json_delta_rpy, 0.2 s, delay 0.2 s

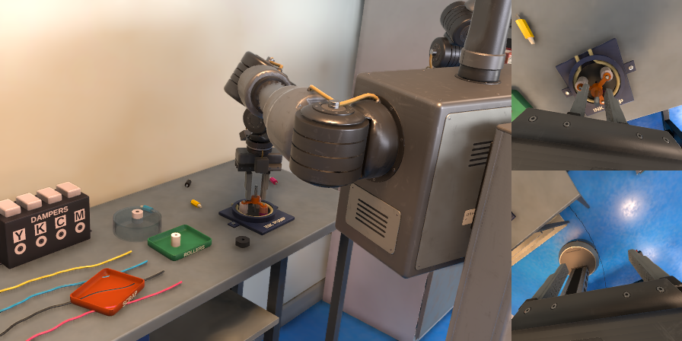R 427 -351 249, 0 0 -100, 0 -100 0, 110. L 626 30 63, -1 0 -100, -30 -95 0, 29. Base. Camera -562 768 700, 79 -49 -38, -50 -86 8

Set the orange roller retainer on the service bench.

{"left": {"position": {"x": 0.1, "y": 0.4, "z": -0.3}}}
